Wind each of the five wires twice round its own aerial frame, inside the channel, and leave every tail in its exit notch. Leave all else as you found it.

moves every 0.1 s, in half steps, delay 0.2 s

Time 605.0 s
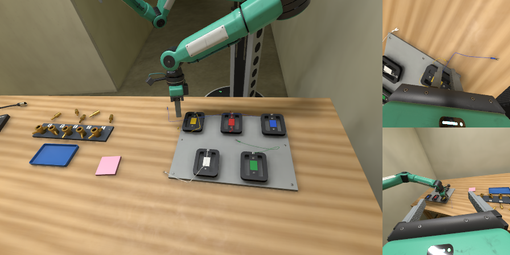C547 R407544492534516407406514468110e431603592 L467632386493596473486525596020e556542399

L498528494
L498522494
L501516497
L502508499
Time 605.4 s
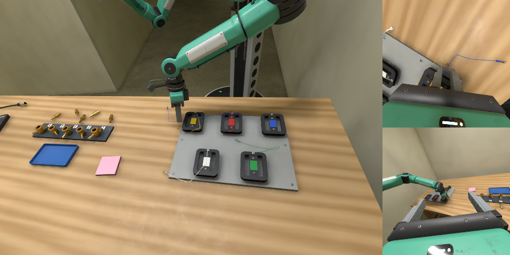C547 R407544492534516407406514468110e431603592 L466638384493596473486525596020e555545400

hold
hold
L501496502500500500480
hold
hold
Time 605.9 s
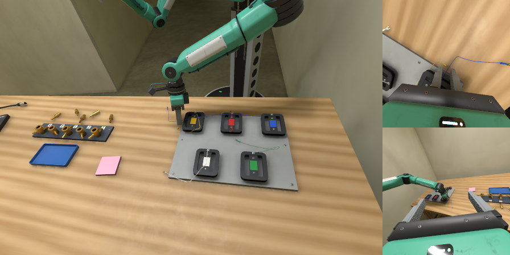C547 R407544492534516407406514468110e431603592 L466640383493596473486525596020e554547401

L503498501
hold
hold
hold
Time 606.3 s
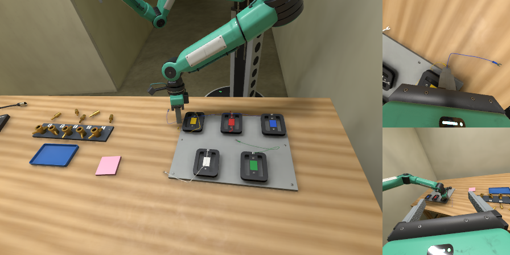C547 R407544492534516407406514468110e431603592 L466640383493596473486525596000e554546401

hold
L497480502499496503500
L494462502501494504500
L494456499504498509500
